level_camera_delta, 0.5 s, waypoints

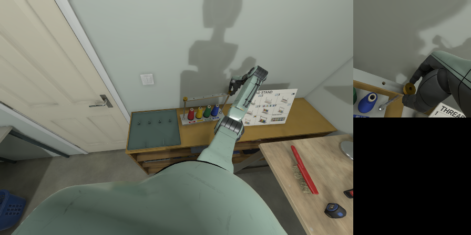R 400 584 667, -1 100 3, 6 -3 100, 17, tips 20 32 149, 21 82 150, 8 54 84, -13 51 74. Base. Head 24 54. Camera 865, 0 81 59, 100 0 0

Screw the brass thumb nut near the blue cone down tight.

R500499500500500500486t481511500i519490500m500500499r500500499 B500500500
